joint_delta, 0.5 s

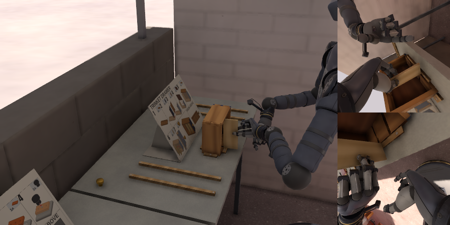R joints 4 34 -37 113 72 -58 91, 340 5 64, -30 95 -6, 43 8 -90, 54, tips 15 0 125, 15 94 125, 6 44 74, -10 40 66, -21 39 60. L joints 23 41 -71 122 -29 -34 -14, 459 29 101, 96 -3 -29, 5 100 6, 3, tips 16 -38 124, 24 -56 125, 5 -55 125, -10 -43 56, -21 -39 53. Torso joints 776. Base. Camera 204 1506 946, 33 -83 -45, -93 -36 -3

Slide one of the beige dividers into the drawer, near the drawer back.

R500500500500500500500501t500500499i500499500m500500499r500500500l500500500 L492495506489477509503497t502483493i498507497m501509496r500501499l501500500 B500500500
